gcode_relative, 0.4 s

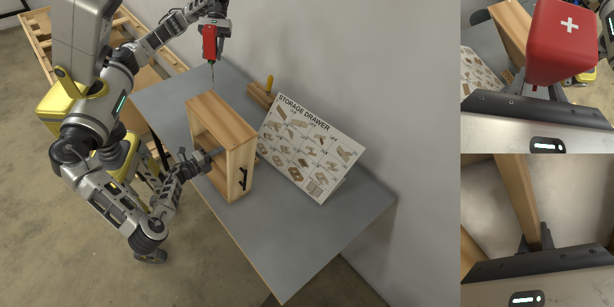R 435 21 190, 75 66 0, 0 0 100, 15. L 385 223 476, -8 -71 -70, -99 12 -1, 42. Base. Camera 521 -593 1001, -5 60 -80, 100 8 0

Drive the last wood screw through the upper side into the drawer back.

T1 G91 G1 X0.0 Y0.0 Z0.0 A0.0 B0.0 C0.0 S0.0
T2 G91 G1 X-59.0 Y-41.2 Z59.5 A0.1 B0.1 C2.6 S1.4
